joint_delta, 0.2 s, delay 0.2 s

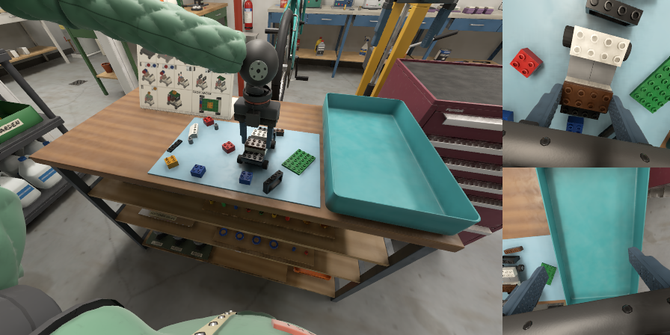R joints 120 52 -96 100 -69 104 -130, 736 -305 297, 0 0 -100, 0 -100 0, 110. L joints 121 34 -113 126 108 -72 73, 577 42 73, 0 0 -100, -19 -98 0, 63. Torso joints 506. Camera 142 7 416, 69 8 -72, 11 -99 0

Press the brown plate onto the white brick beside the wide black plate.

R499499500498500500499500 L494499498500493502502490
